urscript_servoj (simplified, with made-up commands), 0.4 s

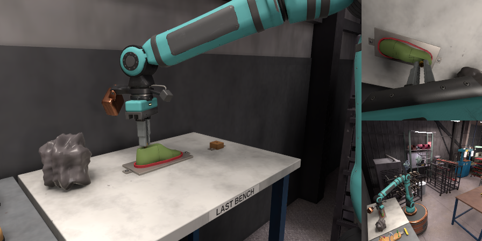R joints -45 1 108 1 73 -5, 470 416 76, -4 -2 -100, -76 65 2, 11. Camera -236 592 287, 91 -37 -20, -38 -93 -1
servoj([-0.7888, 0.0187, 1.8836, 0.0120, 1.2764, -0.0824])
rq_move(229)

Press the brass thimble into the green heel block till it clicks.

servoj([-0.7894, 0.0275, 1.9073, 0.0121, 1.2446, -0.0823])
rq_move(254)
